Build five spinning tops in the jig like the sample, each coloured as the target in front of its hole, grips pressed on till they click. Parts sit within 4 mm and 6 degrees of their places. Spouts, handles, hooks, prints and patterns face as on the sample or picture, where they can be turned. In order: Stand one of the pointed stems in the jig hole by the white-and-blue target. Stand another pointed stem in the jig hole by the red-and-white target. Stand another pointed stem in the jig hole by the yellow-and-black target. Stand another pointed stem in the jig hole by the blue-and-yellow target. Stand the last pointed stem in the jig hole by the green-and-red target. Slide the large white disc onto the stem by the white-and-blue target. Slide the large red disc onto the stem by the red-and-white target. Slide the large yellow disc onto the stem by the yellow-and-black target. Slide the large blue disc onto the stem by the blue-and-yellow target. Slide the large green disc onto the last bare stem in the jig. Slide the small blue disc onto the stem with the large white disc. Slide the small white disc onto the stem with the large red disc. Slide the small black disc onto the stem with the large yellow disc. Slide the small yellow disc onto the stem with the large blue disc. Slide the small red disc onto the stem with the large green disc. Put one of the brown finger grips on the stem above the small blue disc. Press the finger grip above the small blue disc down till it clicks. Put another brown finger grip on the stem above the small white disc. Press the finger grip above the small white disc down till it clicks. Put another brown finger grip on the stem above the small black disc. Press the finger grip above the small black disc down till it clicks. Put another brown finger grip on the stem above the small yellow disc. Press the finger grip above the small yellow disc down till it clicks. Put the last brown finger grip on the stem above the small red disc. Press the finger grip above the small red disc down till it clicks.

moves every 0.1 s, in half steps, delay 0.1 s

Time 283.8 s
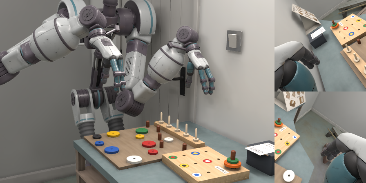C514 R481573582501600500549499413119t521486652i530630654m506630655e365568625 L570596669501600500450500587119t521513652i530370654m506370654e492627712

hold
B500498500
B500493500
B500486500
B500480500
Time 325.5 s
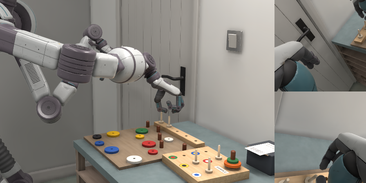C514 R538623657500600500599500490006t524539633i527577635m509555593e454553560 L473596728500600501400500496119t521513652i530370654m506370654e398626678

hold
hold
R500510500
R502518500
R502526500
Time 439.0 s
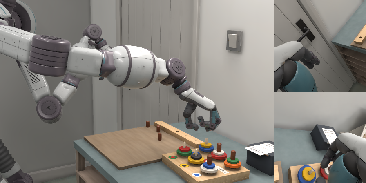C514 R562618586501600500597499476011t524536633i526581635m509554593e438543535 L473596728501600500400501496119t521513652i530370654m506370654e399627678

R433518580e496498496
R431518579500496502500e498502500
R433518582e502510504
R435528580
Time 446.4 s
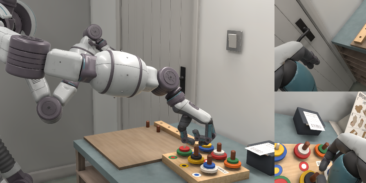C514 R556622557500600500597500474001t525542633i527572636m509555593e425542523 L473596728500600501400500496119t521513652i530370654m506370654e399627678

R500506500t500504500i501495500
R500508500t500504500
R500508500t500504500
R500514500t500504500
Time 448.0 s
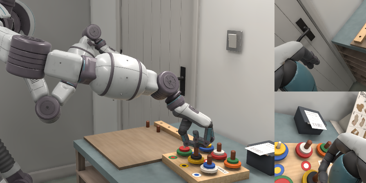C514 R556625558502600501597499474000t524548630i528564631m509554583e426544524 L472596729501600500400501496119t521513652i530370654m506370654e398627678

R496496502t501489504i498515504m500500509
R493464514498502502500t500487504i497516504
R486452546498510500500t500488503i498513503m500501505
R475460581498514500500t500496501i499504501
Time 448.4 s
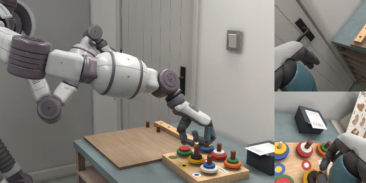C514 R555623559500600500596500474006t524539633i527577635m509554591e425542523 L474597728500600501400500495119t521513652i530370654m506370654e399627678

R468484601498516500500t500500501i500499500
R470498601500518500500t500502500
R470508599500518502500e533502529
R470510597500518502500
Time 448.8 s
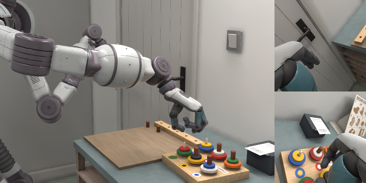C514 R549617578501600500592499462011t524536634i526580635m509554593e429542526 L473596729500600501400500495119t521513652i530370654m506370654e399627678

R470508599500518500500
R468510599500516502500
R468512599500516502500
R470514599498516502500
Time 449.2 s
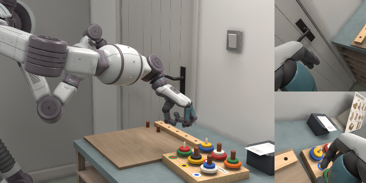C514 R542619600501600501587500450010t524537633i526580635m509554593e437543533 L473596728500600501400500496119t521513652i530370654m506370654e399627678

R470518599498518502500
R470520599500518500500
R470520597500516500500e544518568
R470522597500516502500e543518572
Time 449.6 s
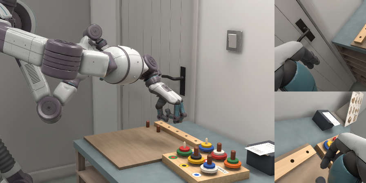C514 R536622621501600500579500439010t524537633i526580635m509554593e446548546 L473596728500600501400500496119t521513652i530370654m506370654e399627678

R470524597500516502500
R468530595498516502500
R473530587498516500500
R477534575500514500500
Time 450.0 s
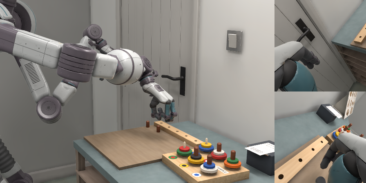C514 R529627642500600500571500429010t524537633i526580635m509554593e455553562 L473596728500600501400500496119t521513652i530370654m506370654e398627678

R484532549500508500500
R491524528500504500500
R496516510
hold
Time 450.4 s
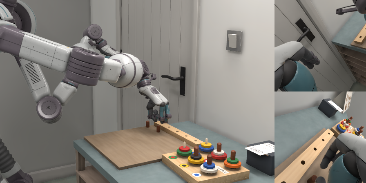C514 R526633654500600500565500424010t524537633i526580635m509554593e458558573 L473596729500600501400500496119t521513652i530370654m506370654e398627678

hold
hold
R500510504
R500520506
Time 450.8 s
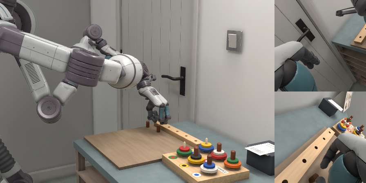C514 R526634654500600500565500424010t524537633i526580635m509554593e458559573 L473596728500600501400500496119t521513652i530370654m506370654e398627678

R500526504
R500528500i500498500
R498526498t500503500i500495500
R498520498
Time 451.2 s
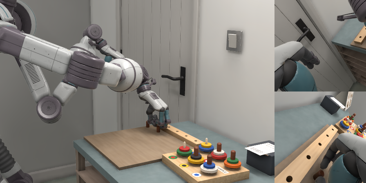C514 R525640655500600500565500424009t524537633i526579635m509554593e458561575 L473596728500600501400500496119t521513652i530370654m506370654e398627678

R500508500t500503500i501495500
Rt500503500i501495500
Rt500503500i501495500
Rt500500499i500499499
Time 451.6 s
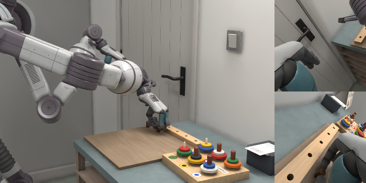C514 R525641655500600500565500424004t524540634i527573636m509554593e458562575 L473596728500600501400500496119t521513652i530370654m506370654e398627678

Rt501502498i500498498m500500498
Rt501504497i501496497m500499496
R500498500
R502486496t501505498i501495498m500500496
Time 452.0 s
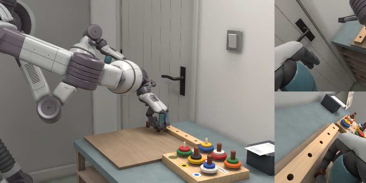C514 R525641655500600500565500424003t524540633i527572635m509553590e458562575 L473596728500600501400500496119t521513652i530370654m506370654e398627678

R508472488500498500500m500500496
R523462465500490500500m500500496
R536458439500484502500m500500496
R549456420500482500500m500500496
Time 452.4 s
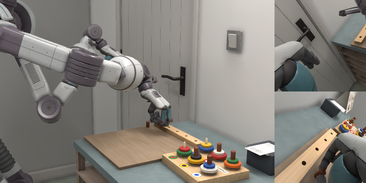C514 R529635650500600500569500428002t524540632i527572635m509553585e458558571 L473596729500600500400500496119t521513652i530370654m506370654e398627678

R553460414500480500500
R555464412500478500500m500501497
R555466412502478500500
R557470410502478500500
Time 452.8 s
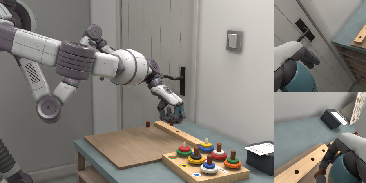C514 R540626631500600499580500439002t524540632i527572635m509554581e453550558 L473596728500600500400500496119t521513652i530370654m506370654e398627678

R555474408502478500500m500502498
R555476408500478498500
R557476408500478498500
R557482408502478500500
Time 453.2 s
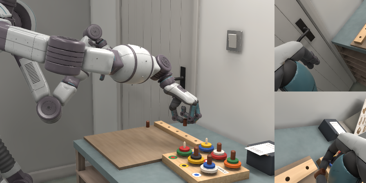C514 R553620611500600499589500454004t524540632i527572635m509556579e447545546 L473596728500600500400500496119t521513652i530370654m506370654e398627678

R557486408502478500500
R555492414500478498500
R551498422500480498500
R536508443500486498500
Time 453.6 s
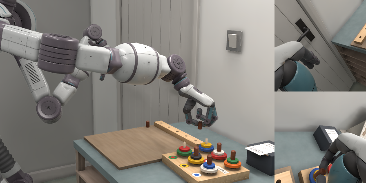C514 R565618592499600500595500469004t524540632i527572635m509556578e443542541 L473596728500600500400500496119t521513652i530370654m506370654e398627678

R521514467500492498500
R508512488
hold
R500502500
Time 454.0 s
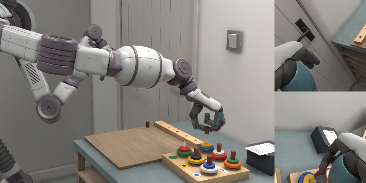C514 R569619586500600500597500474004t524540632i527572635m509556578e442543540 L473596728500600501400500496119t521513652i530370654m506370654e398627678

hold
R500504500
R500514500
R500524500
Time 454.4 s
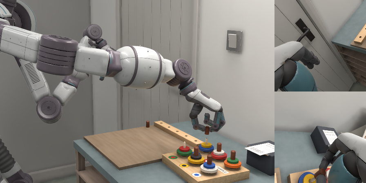C514 R569620586500600500597500474004t524540632i527572635m509556578e442543540 L473596728500600501400500496119t521513652i530370654m506370654e398627678

R500528500
R500524500
R500524500
R500526500t500504499
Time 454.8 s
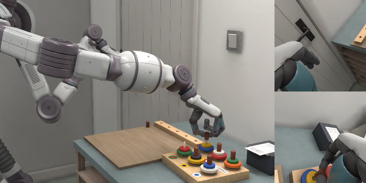C514 R569626585500600500597500474004t524540632i527572635m509556578e443546541 L473596728500600501400500496119t521513652i530370654m506370654e398627678

R500520500t500501500i500499500
Rt500499500i500501500
hold
R500502500t500499500i500501500
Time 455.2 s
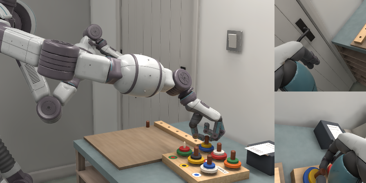C514 R569629585500600500597500474005t524539633i527573635m509556578e443547542 L473596728500600501400500496119t521513652i530370654m506370654e398627678

Rt500499500i500501500
Rt501497500i500503500
Rt501495500i500504500
Rt500497500
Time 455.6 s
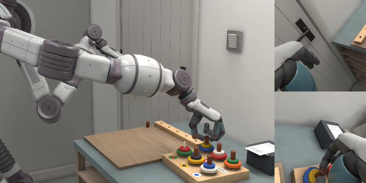C514 R569629585500600500597500474009t525537633i527575635m509556578e443547542 L473596728500600501400500496119t521513652i530370654m506370654e398627678

Ri499503500m500499505
R500498500t499502500i499502500m500498509
R500488500m500498509
R500476500t500501500i500498500m500500510
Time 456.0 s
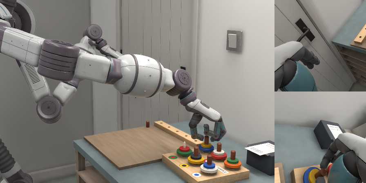C514 R569629585500600500597500474011t524536633i526579635m509554585e443547542 L473596728500600501400500496119t521513652i530370654m506370654e398627678

R498468500t500504500i500495500
R496472500
R498482500t500504500i501495500
Rt500503500i501495500
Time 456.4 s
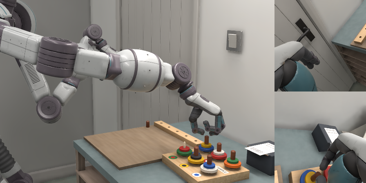C514 R569623585500600500597499474005t524539633i527575635m509555593e442545540 L473596728500600500400500496119t521513652i530370654m506370654e398627678

Ri501495500
R502502500t500503500i500495500
R500504500t500504500i500495500
R500506500t500504500i500496500
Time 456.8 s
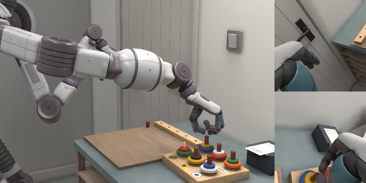C514 R569622585500600500597500474000t524543633i527568635m509555593e442545540 L473596728500600501400500496119t521513652i530370654m506370654e398627678

R500506500t500504500
R500508500t500504500
R500516500t500504500
R500524500t500504500
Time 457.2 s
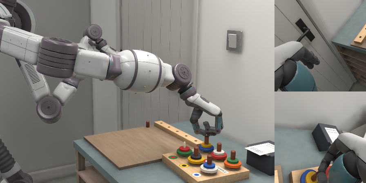C514 R569624585500600500597500474000t524547633i528565635m509555593e442545540 L473596728500600501400500496119t521513652i530370654m506370654e398627678

R498536500t500499500
R498548500500500502500t500501499i500498500m500499498
R498556498t501503499i501496499m500499496
R498562500t501505500
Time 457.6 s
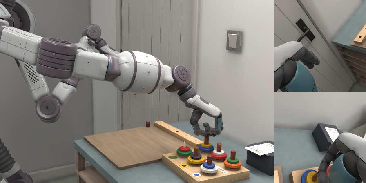C514 R569625586502600500596499474000t524548631i528565632m509554592e443546541 L472596729501600500400501496119t521513652i530370654m506370654e398626678

R498562500m500500496
Rt501504501m500500496
Rm500500496
Rm500500496
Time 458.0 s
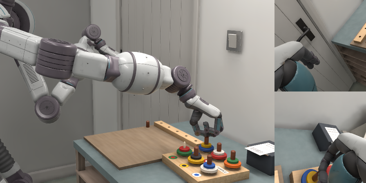C514 R569625585502600501596498474000t524548629i529565631m509554587e443547541 L472596729501600500400501496119t521513652i530370654m506370654e398627678

R498558500m500500497
R498546500t500500503i499501503m500500501
R498528500t500494504i498509504m500500506
R496496504t500489504i497514504m500501508
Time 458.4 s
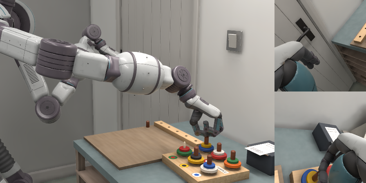C514 R569625586501600501596499474000t524548629i529565631m509554585e443547541 L472597729500600500400500496119t521513652i530370654m506370654e398627678

R489466514498500502500t500487504i497516504m499501507
R474454543500504500500t500489503i498513503m499500503e498472494
R453460572500508500500t500496501i499504501m500500502e502476500
R443482586498510502500t501500500i500499500e506490506
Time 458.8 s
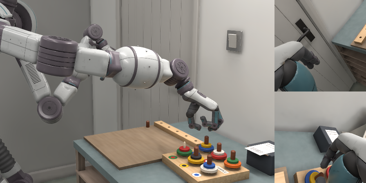C514 R565619592501600501596500472012t524536633i526582635m508554592e442544539 L474596728500600501400500495119t521513652i530370654m506370654e399627678

R443498588498510502500t500501500e512500512
R447506588500510502500
R447508588500512502500
R445510588500512502500
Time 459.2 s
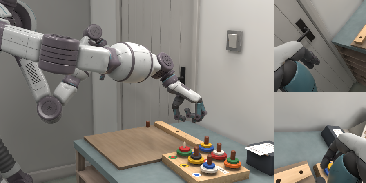C514 R553618611501600500593500464011t524536634i526580635m509555593e443543541 L473596728500600501400500496119t521513652i530370654m506370654e399627678

R443510588500510500500
R443514588500510502500
R445516588500510502500
R445518588500510502500
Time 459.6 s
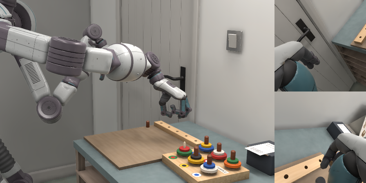C514 R540620630501600500590500456011t524536634i526580635m509555593e448545548 L473596728500600501400500496119t521513652i530370654m506370654e399627678

R445520586500510502500
R445520586500510502500
R445522586498510502500
R445526586498510500500
